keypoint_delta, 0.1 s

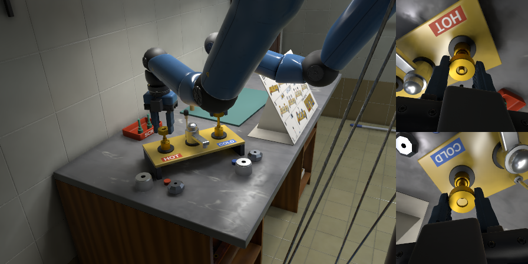R 46 448 1035, 0 100 0, -100 0 -9, 38. L -135 466 956, 0 100 0, -97 0 26, 38. Base. Camera 601, -2 45 89, 100 5 0

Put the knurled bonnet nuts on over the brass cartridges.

R501520500460501500536501501 L500520500535501488464501513 B500500500
